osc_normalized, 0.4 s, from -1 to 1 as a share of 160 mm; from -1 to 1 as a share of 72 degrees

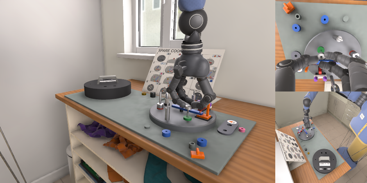R 756 -303 75, 12 6 -99, -28 96 3, 7, tips 0 -18 158, 15 17 160, -15 5 159. Base. Camera 362 -701 278, 43 86 -27, 89 -45 -1

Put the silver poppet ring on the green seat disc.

[-0.018, -0.002, -0.013, 0.002, 0.049, 0.000, 1.00, 0.000, 0.000, 0.000, 0.000, -0.007, -0.002, 0.000, 0.000, 0.000, -0.001, 0.000, -0.001]
